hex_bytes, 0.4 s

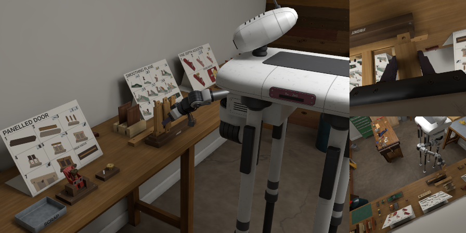R -40 780 1703, -60 69 41, -57 0 -82, 45. Base. Camera 931, 0 41 91, 100 0 0

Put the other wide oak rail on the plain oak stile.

8227567CD7FA7567EDAF6800800800
